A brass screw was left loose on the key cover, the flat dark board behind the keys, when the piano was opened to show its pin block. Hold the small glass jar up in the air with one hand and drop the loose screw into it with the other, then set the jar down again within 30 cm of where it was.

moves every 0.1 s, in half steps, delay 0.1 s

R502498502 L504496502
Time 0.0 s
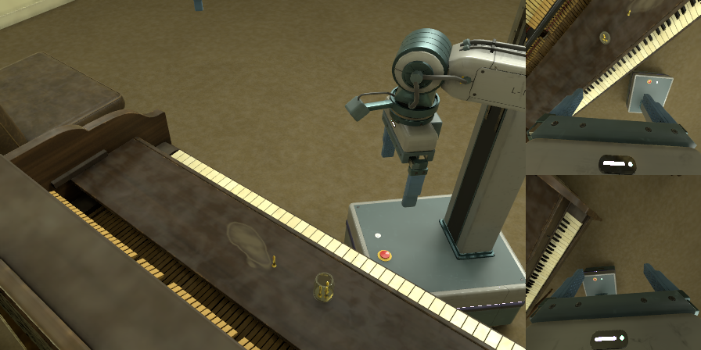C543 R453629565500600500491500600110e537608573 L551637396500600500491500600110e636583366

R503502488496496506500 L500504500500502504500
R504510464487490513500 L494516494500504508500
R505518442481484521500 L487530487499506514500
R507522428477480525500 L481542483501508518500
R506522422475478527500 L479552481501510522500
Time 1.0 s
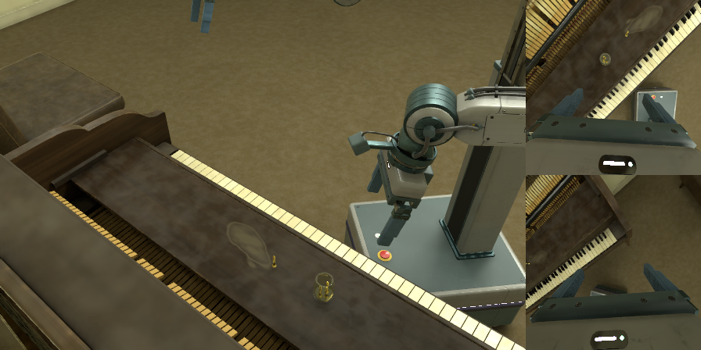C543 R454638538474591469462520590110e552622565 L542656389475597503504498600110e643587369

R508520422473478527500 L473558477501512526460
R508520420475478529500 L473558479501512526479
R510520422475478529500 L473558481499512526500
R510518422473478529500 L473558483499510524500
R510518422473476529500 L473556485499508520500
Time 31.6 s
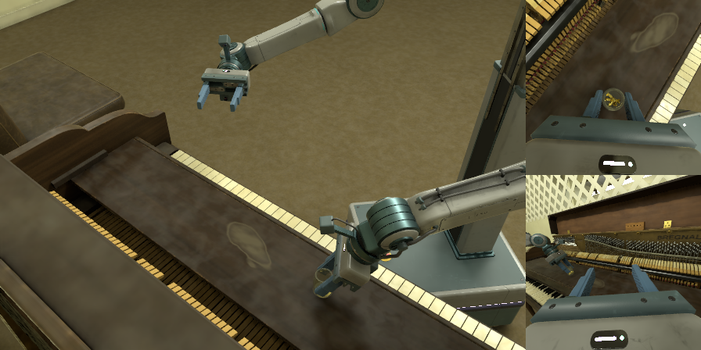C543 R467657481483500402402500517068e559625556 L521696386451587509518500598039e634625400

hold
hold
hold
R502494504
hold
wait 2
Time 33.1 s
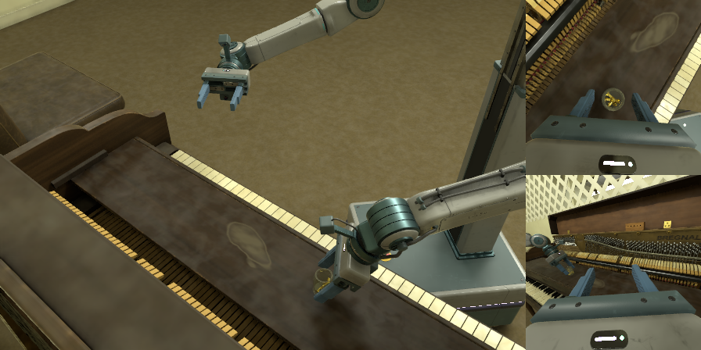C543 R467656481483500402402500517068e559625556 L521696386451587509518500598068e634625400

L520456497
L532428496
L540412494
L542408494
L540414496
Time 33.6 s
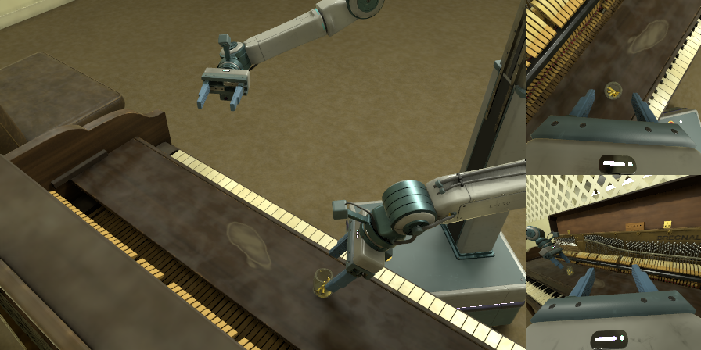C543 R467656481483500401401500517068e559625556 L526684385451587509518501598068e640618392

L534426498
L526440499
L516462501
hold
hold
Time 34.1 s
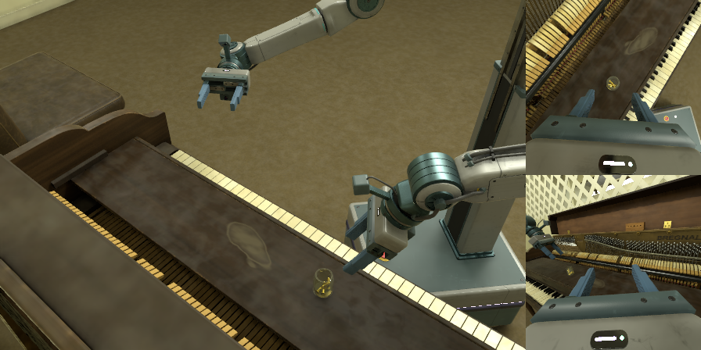C543 R467656481483500401401500517068e559625556 L532671384451587509518500598068e647601378

hold
hold
hold
hold
hold
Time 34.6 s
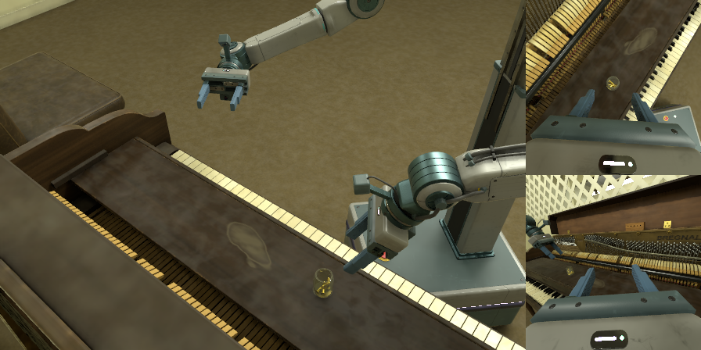C543 R467656481483500402402500517068e559625556 L532671384451587509518500598068e647600378

hold
hold
hold
hold
hold
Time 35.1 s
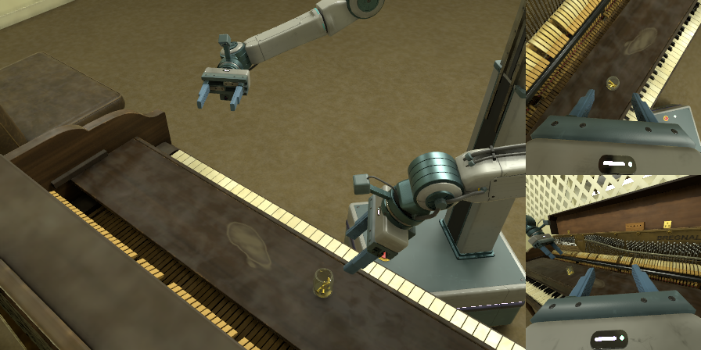C543 R467657481483500402402500517068e559625556 L532671384451587509518500598068e647600378

done
